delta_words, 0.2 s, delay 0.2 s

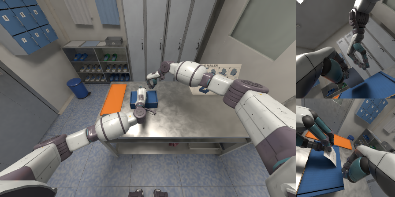R 30 593 679, -1 100 0, -90 0 44, 0, tips 20 50 153, 30 64 155, 6 63 154. L -45 570 589, -6 57 82, 3 82 -57, 0, tips 22 -52 152, 30 -66 154, 7 -66 154. Base. Head 0 48. Camera 1533, 0 74 67, 100 0 0

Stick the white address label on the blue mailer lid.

R left 2 down 1 near 1t501503499i500498499m500499501 L right 4 down 12 away 6t505469485i499523489m500513493 B500500500 E500500
